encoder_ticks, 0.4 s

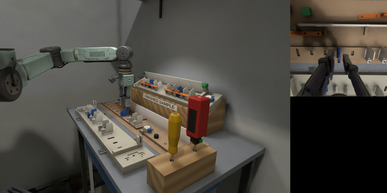R joints -58 101 85 105 79 92 136, 713 38 79, 0 0 -100, -7 -100 0, 20. Torso joints 619. Base. Camera 276 -690 339, 59 76 -26, 79 -61 1
1391,3192,3015,3237,2942,3095,3600,20,619,0,0,2048

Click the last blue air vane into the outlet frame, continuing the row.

1392,3182,3029,3242,2955,3084,3597,20,619,0,0,2048
